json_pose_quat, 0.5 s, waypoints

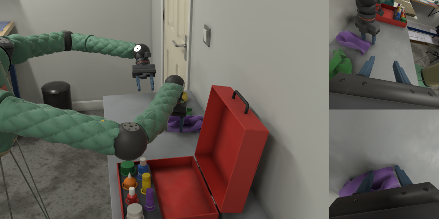R 818 46 17, -1 0 -100, -94 34 1, 59. L 719 233 140, 0 -82 -58, -100 0 0, 52. Base. Camera 532 -1376 831, 15 88 -45, 99 -17 1
{"right": {"position": [0.818, 0.046, 0.017], "rotation": [0.002, 0.575, -0.818, -0.002], "gripper": 0.059}, "left": {"position": [0.719, 0.233, 0.140], "rotation": [0.327, 0.628, -0.627, 0.325], "gripper": 0.052}, "base": [0.000, 0.000, 0.000]}

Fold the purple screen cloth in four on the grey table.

{"right": {"position": [0.818, 0.046, 0.010]}}
